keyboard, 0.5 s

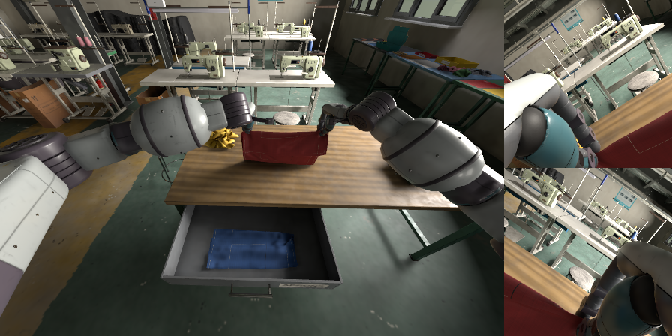R 300 394 625, -3 94 33, -6 -33 94, 0, tips 21 45 154, 30 62 155, 4 59 154. L -16 387 624, 1 94 34, -5 34 -94, 0, tips 19 -49 153, 29 -63 155, 3 -60 154. Base. Head 0 45. Camera 1473, 0 71 71, 100 0 0

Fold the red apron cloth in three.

R> a43 r51 s34 i5 e1 L> a43 r51 s32 i5 thumb -1 1 0
